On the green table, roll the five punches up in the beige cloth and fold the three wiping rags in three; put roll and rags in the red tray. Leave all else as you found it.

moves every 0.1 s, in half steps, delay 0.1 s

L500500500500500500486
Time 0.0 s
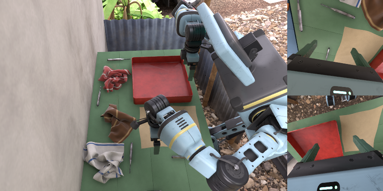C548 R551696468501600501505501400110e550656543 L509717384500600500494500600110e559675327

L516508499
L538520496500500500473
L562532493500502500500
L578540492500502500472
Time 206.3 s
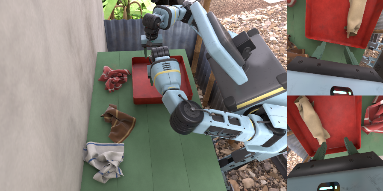C548 R508713515504600499400504495052e558672569 L516710459503598522600496505060e535669371

R462494422496498504497 L502484410502500502500
R460494418496498504500e452482448 L502484406502500502500
R460496418496500504497e455482444 L500486406502500502500
R462496422496500504500e457488444 L502488408504500502500
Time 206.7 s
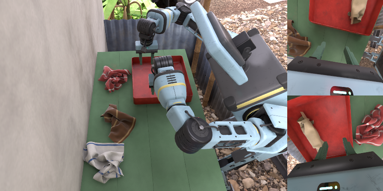C548 R500712498502600496400501495045e547668557 L517707439500597524600498505060e540668351

R465498426496500502500e461490444 L502490410504500502500
R465504430496500502500 L504494412504500504500
R465510430496500500495 L506496410506500506500
R463518428494500500500 L508496408508500506500e558518411
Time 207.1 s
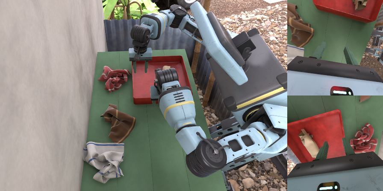C548 R492712482501600493400500495040e538667544 L518705419497596528600501505060e549672332

R463528428 L510494406510500506500
R463536428496500502500 L513494404512502509500
R465540428496500502496 L513496404514502509500
R465542432 L512496406514502509500
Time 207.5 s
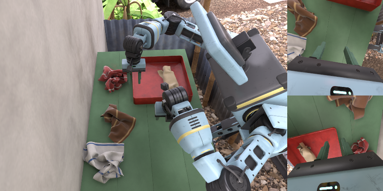C548 R484719466501599490400500495036e531670529 L521704398491593536600507505060e565678313

R467542434496500500500 L514496411514502511500e589522440
R469542438 L514496419512500511500
R471538447498500502500 L514496427512500509500
R474532455498500502500 L511498436510502506500
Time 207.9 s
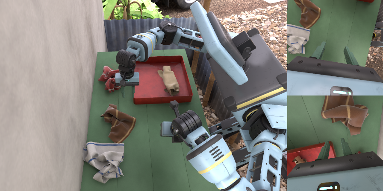C548 R477728451501599488400501495037e526676515 L524703379484588545599515505060e584683302

R480524463496500502497 L506498448508502504500
R489514477 L503498472504500502500
hold
hold
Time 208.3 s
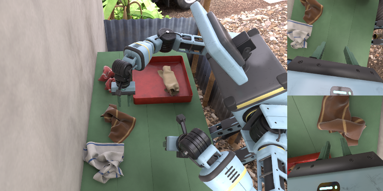C548 R474733445501599486400500494034e525679509 L525703370482585549598517505060e591685299

hold
hold
hold
R500518498502500500500
R500536494
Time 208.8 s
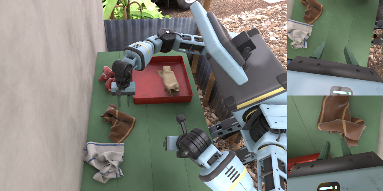C548 R474733445500599486400500495034e525679509 L525703370482585549598517505060e591685299

R500546492502500500500
R500544490502500500500
R501534484504500500500
R501524478506500500500
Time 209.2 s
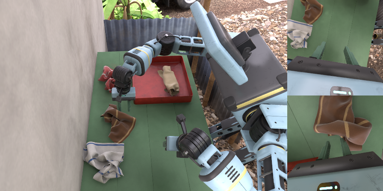C548 R474743443500599488400500495034e525683506 L525703370482585549598517505060e591685299

R499516476508500500500
R499512480508500500500
R501512486506500500500
R500514492504500500500
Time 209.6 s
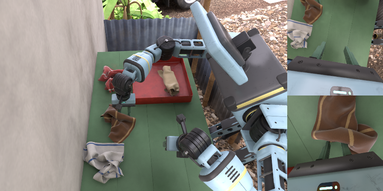C548 R474746438500600493400500494034e525685499 L525703370482585549598517505060e591685299

R500514496504500500500
R500512496
R500510496502500500500
R500508498
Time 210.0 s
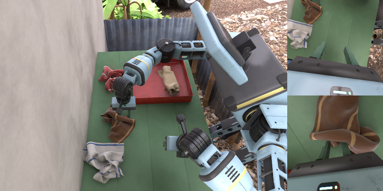C548 R474749437500600496400500494034e525686497 L525703370482585549598517505060e591685299

hold
R500504500
hold
hold
R500504500502500500497
